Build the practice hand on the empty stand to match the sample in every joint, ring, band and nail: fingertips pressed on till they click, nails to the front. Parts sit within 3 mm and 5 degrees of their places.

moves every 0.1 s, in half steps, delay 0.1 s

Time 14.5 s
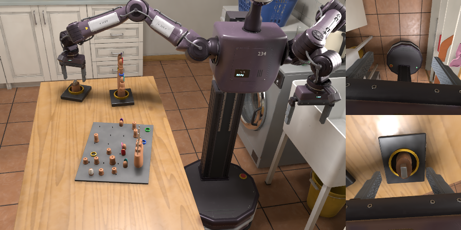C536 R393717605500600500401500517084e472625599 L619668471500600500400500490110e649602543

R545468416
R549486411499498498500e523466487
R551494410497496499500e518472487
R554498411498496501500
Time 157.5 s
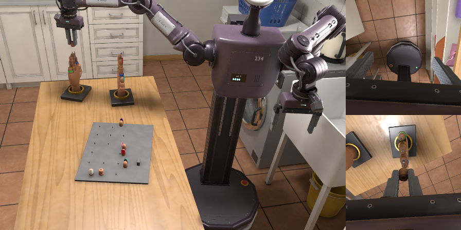C536 R394676613500600500402500517016e475614590 L604668459500600500400500500110e640603528

hold
hold
hold
R501512504
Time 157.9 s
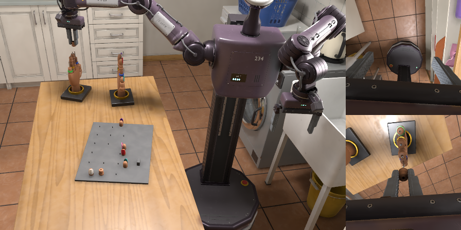C536 R394677615500600500402500517016e475614591 L604668459500600500400500500110e640603528

R501526504
R503528503
R503518503500502500500
R503510501
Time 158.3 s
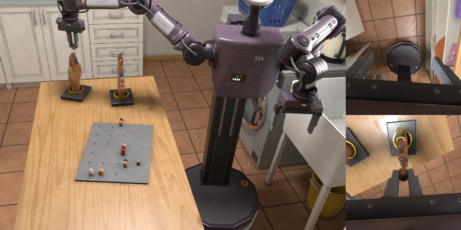C536 R394681616500600500402500517016e474615593 L604668459500600500400500500110e640603528

R503508501
R503508501
R503508503
R503504503
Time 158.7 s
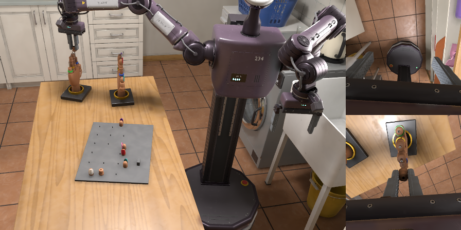C536 R394684615500600500402500518016e474616594 L604668459500600500400500500110e640603528

hold
hold
R503510501
R503522501
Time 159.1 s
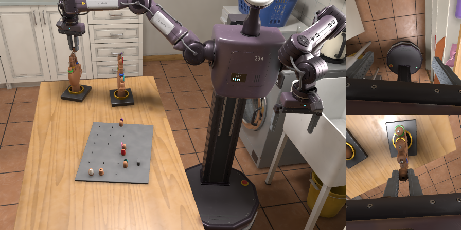C536 R394684615500600500402500518016e474616594 L604668459500600500400500500110e640603528

R503526501
R503526503
R503520503
R503510501
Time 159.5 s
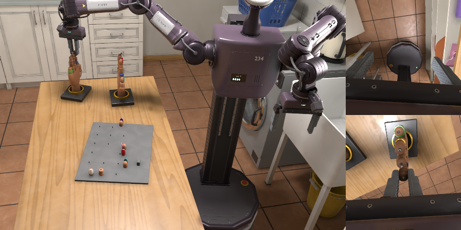C536 R394690615500600500402500518016e474617596 L604668459500600500400500500110e640603528

R503504501
hold
hold
hold
